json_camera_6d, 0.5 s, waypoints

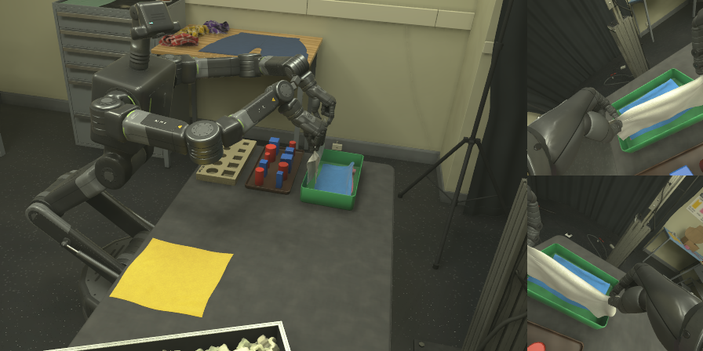R 166 -91 1625, 7 81 59, 97 9 -24, 0, tips 13 41 125, 16 54 126, 6 45 63, -10 43 56, -22 42 51. L 213 -183 1783, 1 92 39, -97 -9 24, 0, tips 16 -41 122, 17 -56 123, 7 -45 63, -10 -43 56, -22 -42 51. Base. Camera 932, 4 -86 -51
{"right": {"position": [0.166, -0.091, 1.625], "rotation": [0.246, -0.586, 0.772, 0.966, 0.088, -0.241], "gripper": 0.000, "thumb": [0.013, 0.041, 0.125], "index": [0.016, 0.054, 0.126], "middle": [0.006, 0.045, 0.063], "ring": [-0.010, 0.043, 0.056], "little": [-0.022, 0.042, 0.051]}, "left": {"position": [0.213, -0.183, 1.783], "rotation": [-0.258, 0.378, -0.889, -0.966, -0.092, 0.241], "gripper": 0.000, "thumb": [0.016, -0.041, 0.122], "index": [0.017, -0.056, 0.123], "middle": [0.007, -0.045, 0.063], "ring": [-0.010, -0.043, 0.056], "little": [-0.022, -0.042, 0.051]}, "base": [0.000, 0.000, 0.000]}

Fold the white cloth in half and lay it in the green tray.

{"right": {"position": [0.165, -0.089, 1.626], "rotation": [0.246, -0.587, 0.771, 0.967, 0.088, -0.241], "gripper": 0.000, "thumb": [0.016, 0.059, 0.119], "index": [0.019, 0.036, 0.119], "middle": [0.006, 0.045, 0.063], "ring": [-0.010, 0.044, 0.055], "little": [-0.021, 0.041, 0.051]}, "left": {"position": [0.212, -0.180, 1.784], "rotation": [-0.257, 0.379, -0.889, -0.966, -0.091, 0.241], "gripper": 0.000, "thumb": [0.016, -0.048, 0.120], "index": [0.018, -0.050, 0.121], "middle": [0.007, -0.045, 0.062], "ring": [-0.011, -0.042, 0.056], "little": [-0.022, -0.042, 0.051]}, "base": [0.000, 0.000, 0.000]}
